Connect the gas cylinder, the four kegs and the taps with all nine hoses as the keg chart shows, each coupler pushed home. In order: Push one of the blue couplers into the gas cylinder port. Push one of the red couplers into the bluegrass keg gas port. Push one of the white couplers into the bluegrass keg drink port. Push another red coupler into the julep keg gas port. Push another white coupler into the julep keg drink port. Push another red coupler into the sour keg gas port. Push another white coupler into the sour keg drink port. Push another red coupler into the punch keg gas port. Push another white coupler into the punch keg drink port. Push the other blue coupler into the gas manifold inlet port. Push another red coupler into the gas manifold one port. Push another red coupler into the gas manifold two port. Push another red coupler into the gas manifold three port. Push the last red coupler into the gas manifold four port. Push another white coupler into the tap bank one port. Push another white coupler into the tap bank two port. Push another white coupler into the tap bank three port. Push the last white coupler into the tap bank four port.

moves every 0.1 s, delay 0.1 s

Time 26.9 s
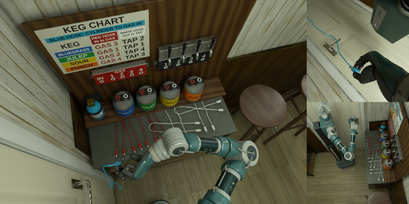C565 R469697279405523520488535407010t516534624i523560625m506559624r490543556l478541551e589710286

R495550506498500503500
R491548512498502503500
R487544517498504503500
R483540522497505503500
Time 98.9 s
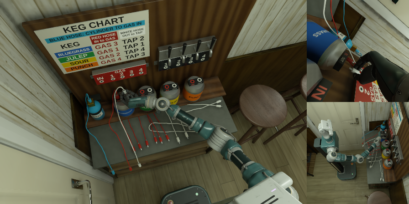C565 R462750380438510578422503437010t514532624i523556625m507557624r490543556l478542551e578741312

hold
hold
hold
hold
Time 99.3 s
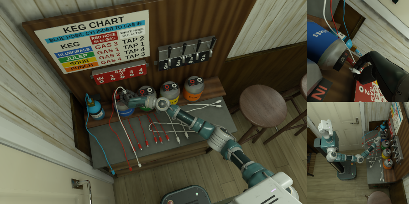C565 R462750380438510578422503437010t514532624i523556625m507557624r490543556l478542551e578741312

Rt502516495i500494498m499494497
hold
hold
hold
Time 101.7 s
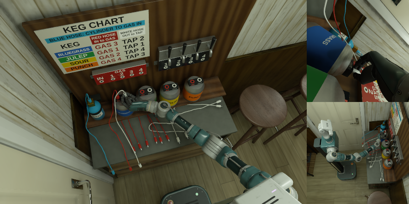C565 R462758380437501578422494437009t514533624i524556625m506558624r490543556l478542551e572747304

Rt500499500i500501500m500501500
Rt500499500m500501500
Rt500498500i501502500m500502500
Rt501498500i500502500m500502500
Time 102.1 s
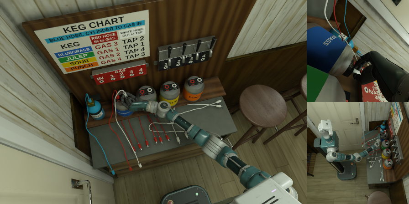C565 R463759380437501578422494437013t513531624i524558625m506559625r490543556l478542551e572747304

Rt501497500i500504500m500504500
hold
Rt500499500i500503500r500499501l500500501
Ri500503500m500501500r500498504l501498503
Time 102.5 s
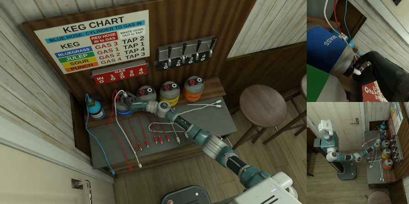C565 R463759380437501578422494438019t514528624i524562625m506563625r490543556l478542551e572747304

Rt501500500m500501500l501497504
Rm500501500r500498506l500499504
R500498499499499499500r500500504l500499502e503494507
R500495499494498498500r500500503l500500502e508487516
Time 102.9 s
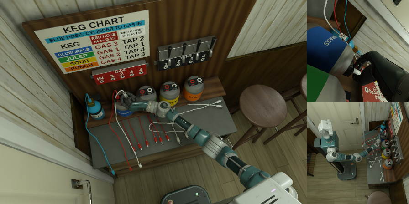C565 R462758380437503577423494437021t515528624i524564625m506564625r490541562l478539556e573746305

R500492500489498496500r500500502e512479524
R500491500485497494500r500500502l501500502e511474525
R500491500484497493500i500501500
R500491501483496493500r500500502l500500502
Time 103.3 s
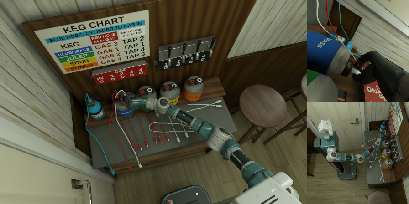C565 R462756381435523572424486436021t515528624i524564625m506564625r490541564l479539558e578737315

R500492501483496493500l500500502
R500491501483497493500
R500491500483497493500
R500491501483497494500
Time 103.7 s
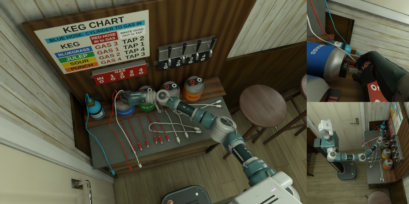C565 R462754381435546561425477437021t515528624i524565625m506564625r490541566l479539560e577725321

R499492501483496494500
R499492501484496493500
R498491500485497494500
R499494499490499496500
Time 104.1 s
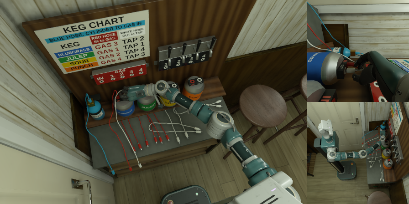C565 R462751382436561547426470439021t515528624i524565625m506564625r490541566l479539560e569715322

R500497498
hold
hold
hold
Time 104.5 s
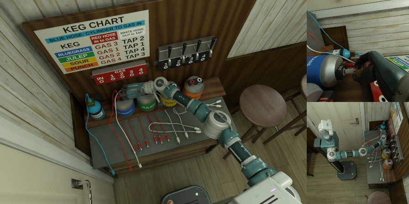C565 R462751382437564545426469440021t515528624i524565625m506564625r490541566l479539560e567714321

hold
R502499497
hold
R503499497
hold
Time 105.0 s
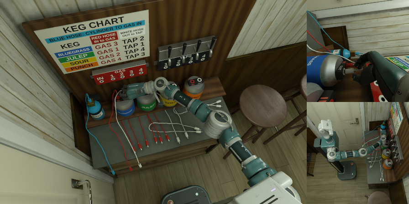C565 R463751382437564545426469440021t515528624i524565625m506564625r490541566l479539560e569714322

hold
hold
R499499498t500504500i500497500m500496500
Rt500505500
R498498497t500505500i500497500m500496500
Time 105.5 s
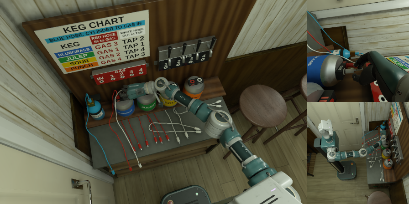C565 R462751382437564545426469440018t515530624i524563625m506562625r490541566l479539560e568714322

Rt500504500i500497500m500495500
Rt500504500i500497500
R500499498t500504500i500497500m500495500
Rt500504500i500496500m500495500
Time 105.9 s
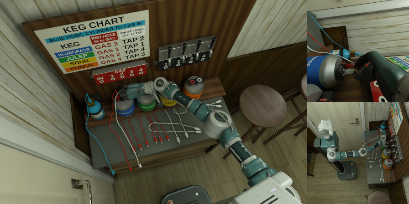C565 R462751382437564545426469440009t515535624i524560625m507558625r490541566l479539560e568714322

R501500498t500500499m500494500
R503502498t500500499i500496500m500494499
R505504498i500496500m500493499
R504506498i500496500m500493499
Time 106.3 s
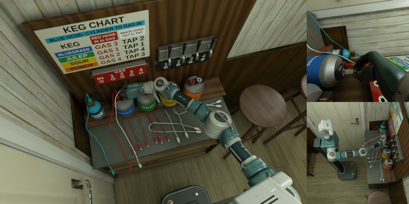C565 R462751382437564545426469440006t514534624i524556625m507554626r490541566l479539560e569714322

R502508498t501500500i500496500m499493499
R501509499t502502500i499499500m499496498
R502512499t503510497i498496498m499493496r500500499l500500498
R502513500t505517495i497493497m499491495r500500497
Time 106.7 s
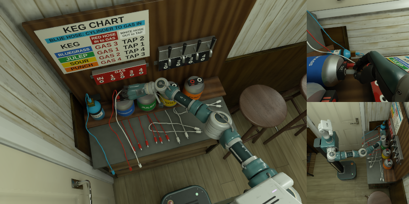C565 R463752382437563545426469440003t512534624i524554626m507551626r490541566l479539560e568715321

R501515500t505519494i498491496m499489494l501500497
R501515500r500500497
R501515500r500500497l501501497
R501511500
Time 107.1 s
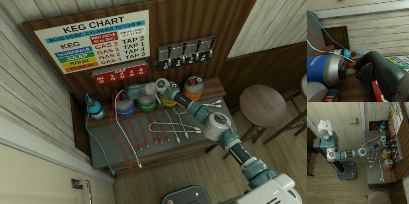C565 R463753382436563545426468440001t509538623i524554625m509553627r490541562l479539556e566715320

R501508500r499500497l500500498
R501503500r499500497l500500498
R501500500
R501500500500500499500m496486493r500501497l500501498
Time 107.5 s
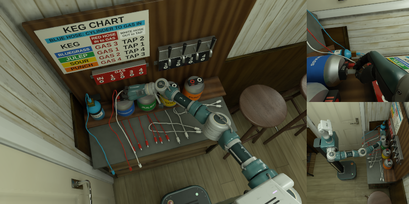C565 R463753382437563545426469440001t509538623i524554625m509553627r490541558l479540553e568715321

R501500499
hold
Ri497490497r500501499l500501499
hold
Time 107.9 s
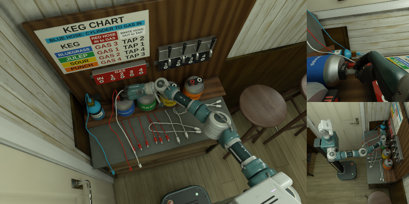C565 R463753382437564544426469440001t509538623i524554625m507553627r490542557l478541552e568715321

Rt507515495i498492497m498488493r500501500
Rt507507498i499499498m499497496r500500503l501499502
Rt506496501i501509500m500509499r500498508l500499504
Rt506491501i500511500m501513499r500499506l500498505
Rt506489502i500509500m500511498l500499503
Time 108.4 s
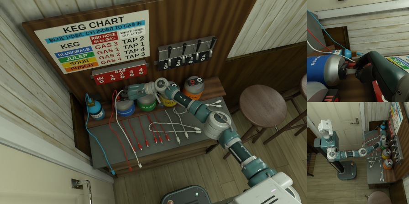C565 R463753382437564545426469440011t512535623i524561625m506560626r490540562l478540555e568715321

Rt504491501i499506499r500500502
Rt501497501i499501500m500501500r500500502l501500502
Rt500501500r500500502
Rt499502500r500500502
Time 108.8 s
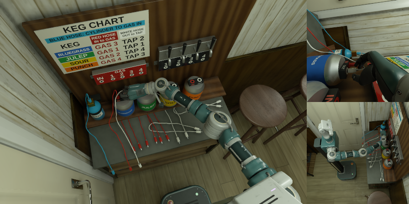C565 R463753382437564545426469440023t516528625i523566625m506566626r490541565l479540558e568715321

Ri500499500m500499500l500500502
R499496498
R498491498
R497490497
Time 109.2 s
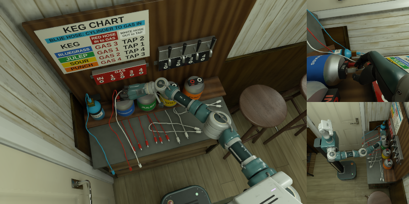C565 R463752382437564545426469440021t515529624i523565625m506565626r490541566l479539559e568714321

R498493497
hold
hold
hold
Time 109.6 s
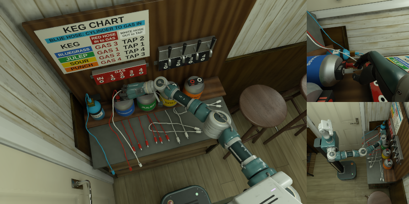C565 R462751382437564545426469440021t515529624i523565625m506564625r490541566l479540559e567714321

Rm500501500
hold
Rm500502500
hold
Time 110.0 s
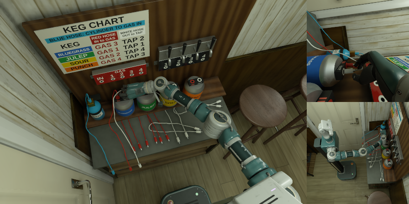C565 R462751382437564545426469440021t515529625i523565625m506564625r490541566l479540559e567714321

hold
hold
hold
Rm500502501
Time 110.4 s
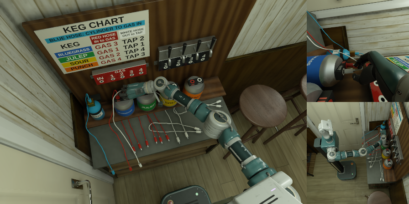C565 R462751382437564545426469440021t515529625i523565625m506564625r490541566l479540559e567714321

hold
hold
hold
hold
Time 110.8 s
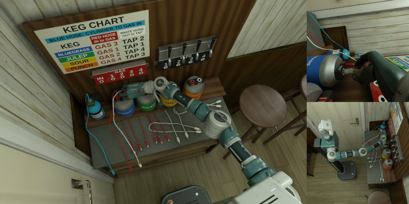C565 R462751382437564545426469440021t515529625i523565625m506565625r490541566l479540559e567714321

hold
hold
hold
hold
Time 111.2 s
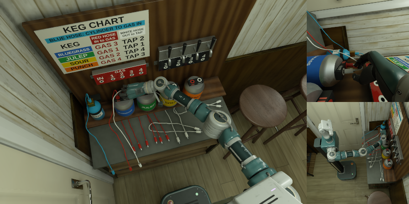C565 R462751382437564545426469440021t515529625i523565625m506565625r490541566l479540559e567714321

hold
hold
hold
hold
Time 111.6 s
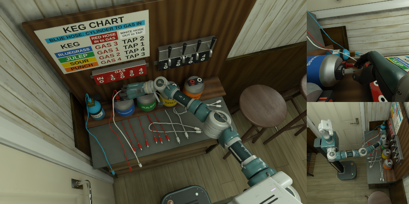C565 R462751382437564545426469440021t515529625i523565625m506565625r490541566l479540559e567714321

Rt500504500i500496500m500496500
R500499497t500505500i500495500m500495500
Rt500505500i500495500m500495500
Rt500505500i500495500m500495500
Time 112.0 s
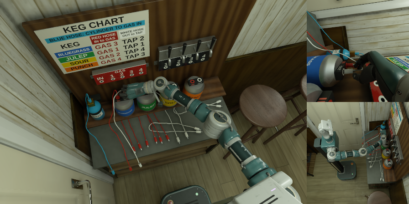C565 R462751382437564545426469440012t515533625i523561625m506560625r490541566l479540559e567714321

Rt500505500i500495500m500495500
Rt500505500i500495500m500495500
Rt500500499i500495500m500494500
Rt500499499i500495500m500494499
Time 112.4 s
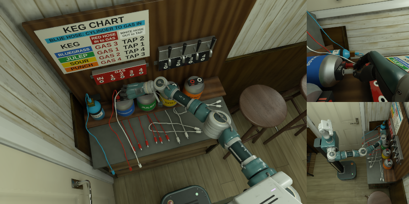C565 R462751382437564545426469440005t515536625i524555626m507556626r490541566l479540559e567714321

Ri500494500m500493499
Ri500494499m500493499
Rt500503499i500498499m499498499
Rt501509498i499497499m499496498r500500499l500500499
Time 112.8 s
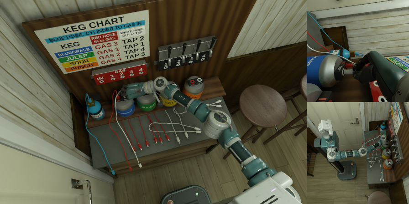C565 R462750382437564545426469440003t514533624i524550625m507551626r490541566l479540559e567714321

Rt502515496i498495498m499494496r500500497l500500497
Rt502517495i498493497m499492496l501500497
Rr500500497
R500500497r500500497l501501498
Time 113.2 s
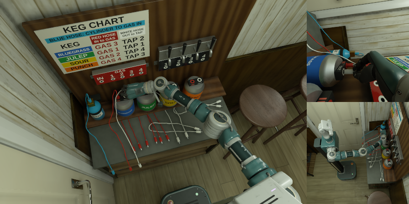C565 R462751382437564545426469440000t514535624i524550625m506550625r490540563l479540556e567714321

Rl500500498
Rr500500497l500500498
R500500497t502516495r500500497l500500498
Rm500493496l500501498
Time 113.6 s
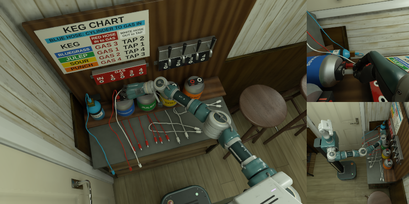C565 R462751382437564545426469440000t514536624i524550625m506550625r490540559l479540554e567714321

R501500498r500501497l500501498
R503502499t503517494i497492497m499492496l500501498
R504504499t503519493i497491496m499491495
R503507499t503518494i497491497m499491496r499501499l500501499
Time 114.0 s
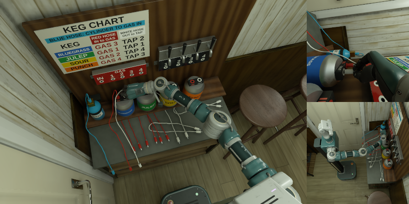C565 R463751382437563545426469440000t514536624i524550625m507550625r490541557l478541551e568714321

R502510499t502512496i499494498m500494497r499502499
R501512499t502508498i499496499m499496499r500501501l500500501
R501514500i499496498r500500503l501499503
R501516501
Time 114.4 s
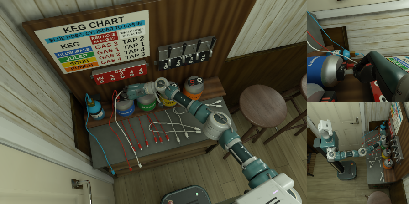C565 R463752382436563545427468440000t513536624i523550625m507550626r490542559l479541553e566715320

R502515501
R503516501r500499502l500499502
hold
R502512502
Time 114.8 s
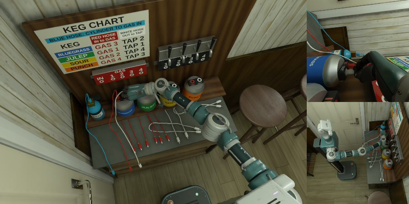C565 R463753381436563545427468440000t512537624i524551625m506551626r490541561l478540555e565715320

R502509501
R501505501
R501502500
hold
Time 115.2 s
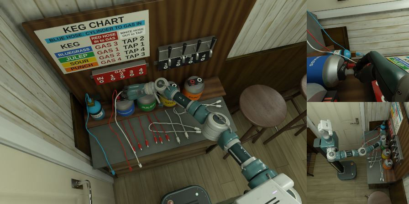C565 R463753382437563544426468440000t512537624i524551625m507551627r490541561l478540555e566715320

R502503500
R502503500
hold
hold
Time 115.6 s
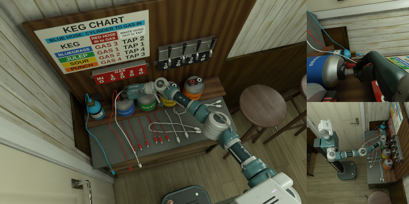C565 R463752382437564544426469440000t512537624i524551625m507551627r490541561l478540555e567715321

hold
Rt503507498i499496499m499496497
R501502499t503500499i500503500m500503498r500500502l501500502
R501501499t503493500i500513501m500512499r500499504l501499503
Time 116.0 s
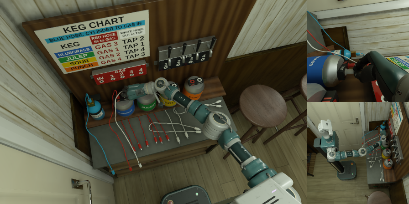C565 R463752382437564544426469440000t512537624i524551626m506553626r490541561l479540556e567715321

R501501498t503490501i501516501m500515499r500499505
R507499491t501490501i501515500m500514500r500499503l500500502e520501510
R514497482i500508499m500510500
R525496475t500498500i499502499m500504500l500500501
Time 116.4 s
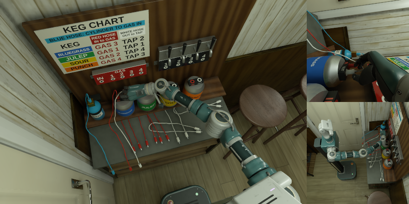C565 R466753378437564545426469440028t515526625i524568625m506570625r490540566l479539559e576715324

R531496470m500499500
R536494465
R539494461500499500500m500498500
R536497458499494500500
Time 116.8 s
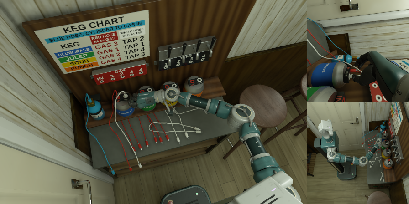C565 R481751364437563545426469440027t515526625i524568625m506568625r490540566l479539559e601713330

R530502456499489499500
R518509460498484499500
R506513465498481499500
R497516470497480498500
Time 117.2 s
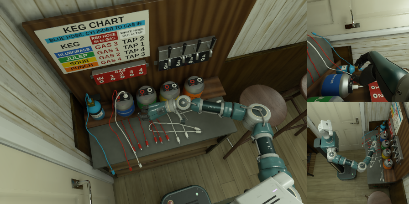C565 R488754350431565531438469428027t515526625i524567625m506568625r490540566l479539559e611716328

R492517473497480497500
R491519473495483494500
R490521471492488489500
R490519474492495485500
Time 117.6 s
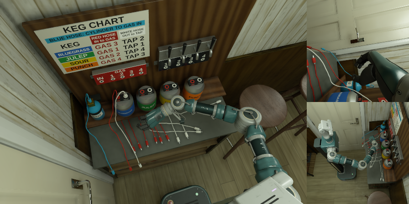C565 R484763336434574508453467418027t515526625i524568625m506568625r490540566l479539559e601719328

R491517478492501483500
R493514483493505483500
R494512486493508483500
R495509488494510483500
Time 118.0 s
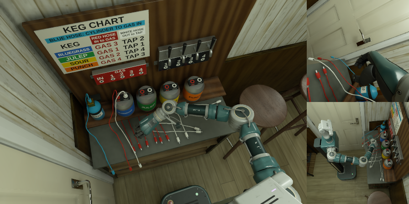C565 R482769331451587504442470424027t515526625i524568625m506568625r490540566l479539559e593713329

R495509489494510484500
R495510490494510484500
R495514492495511484500
R495517493495511484500
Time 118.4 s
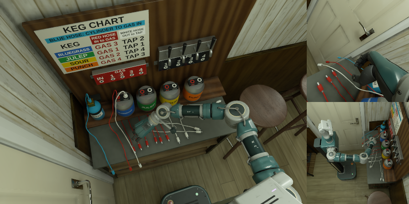C565 R481775327475597501424481438027t515526625i524568625m506568625r490540566l479539559e585705329

R495522493495511484500
R494531494495511484500
R494541495495510485500
R495548497496508488500e474536483
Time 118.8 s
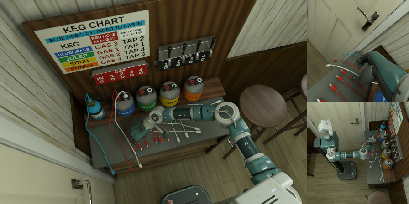C565 R480787325494600496414492450027t515526625i524568625m506568625r490540566l479539559e573705326

R496551499497507491500e479549480
R498546501498505494500e485548478
R499537501499503496500e487539478
R500522500e492524485
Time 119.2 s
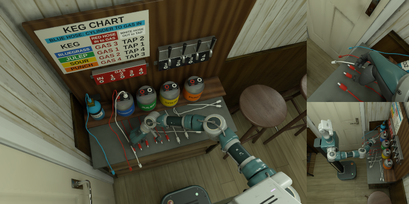C565 R479807325504600491410500457027t515526625i524568625m506568625r490540566l479539559e567723318

R500509499
hold
hold
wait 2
R500499500
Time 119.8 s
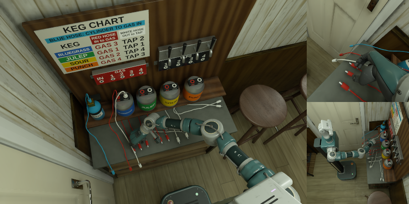C565 R479808326504600492410500457027t515526625i524568625m506568625r490540566l479539559e566725316

hold
R500500500
hold
hold
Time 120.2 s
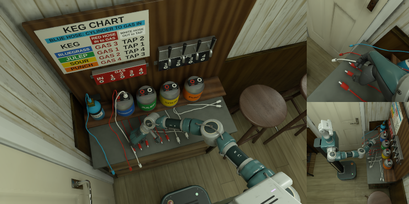C565 R479808326504600492410500457027t515526625i524568625m506568625r490540566l479539559e565725316

hold
R500509499
R500519500499500499500e486519481
R500525499498499499500e479523473
R500525498498499499500
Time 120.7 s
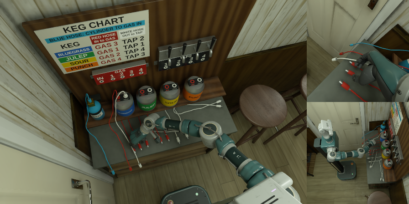C565 R479813326505599490410500457027t515526625i524568625m506568625r490540566l479539559e561731310

R500520498
R498510500501500500500
R498505502502501501500e476500477
R503506498501501500500e479500480
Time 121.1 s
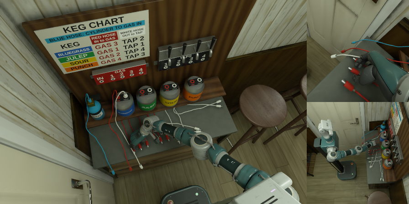C565 R478820327505599490410500456026t515526625i524568625m507567625r490540566l479539559e550733300

R505506494499500499500e489500488
Re497501497
R503503497500500499500
R503503498
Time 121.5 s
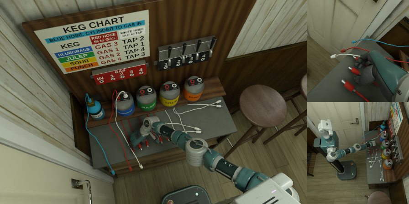C565 R478821326505599489410500456026t513526624i524567625m506566624r490540566l479539559e547733297

Rt503500500
Rm500502502
hold
Rt503500500
